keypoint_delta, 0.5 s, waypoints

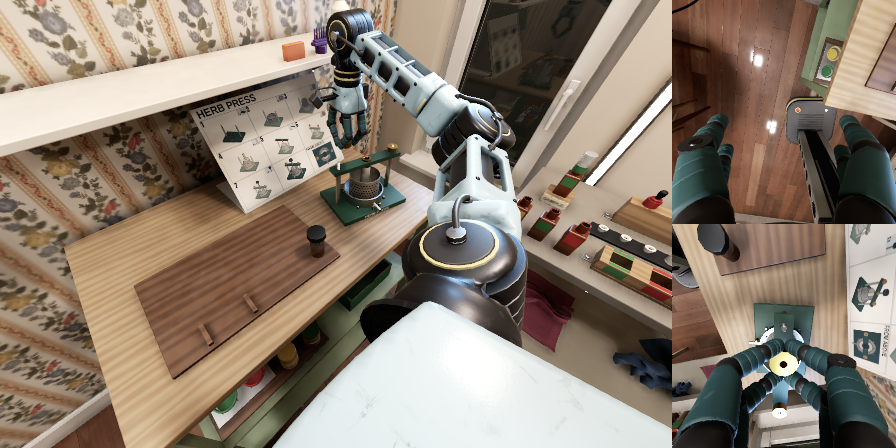R 25 329 594, 0 100 0, -54 0 84, 0, tips 19 -7 129, 19 8 130, -19 7 129, -19 -8 130. L -411 304 -92, 0 100 0, 56 0 83, 112, tips 19 66 131, 19 -66 131, -19 -66 131, -19 66 131. Base. Head -56 47. Camera 549, 0 73 69, 100 0 0

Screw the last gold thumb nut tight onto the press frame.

R488513493501500500501500500t499505497i500488495m500490495r500512494 L500500500500500499500500499 B500500500
